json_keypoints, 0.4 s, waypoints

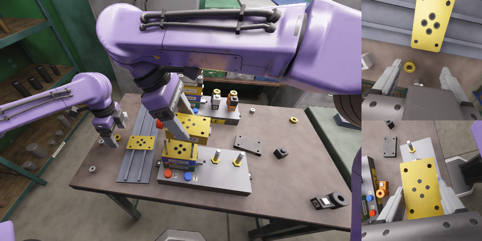R 369 15 237, -6 -47 -88, -99 14 0, 62. L 442 266 67, 0 0 -100, -100 -3 0, 77. Base. Camera 129 7 515, 67 5 -74, 8 -100 0
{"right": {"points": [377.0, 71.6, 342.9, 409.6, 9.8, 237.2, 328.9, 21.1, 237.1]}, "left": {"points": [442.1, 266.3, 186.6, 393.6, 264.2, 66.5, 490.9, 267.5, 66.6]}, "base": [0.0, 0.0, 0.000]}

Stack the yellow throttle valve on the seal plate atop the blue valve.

{"right": {"points": [370.7, 93.2, 337.4, 402.9, 34.5, 231.7, 331.8, 38.9, 231.5]}, "left": {"points": [441.9, 265.8, 187.2, 393.5, 263.7, 67.1, 490.8, 267.0, 67.3]}}
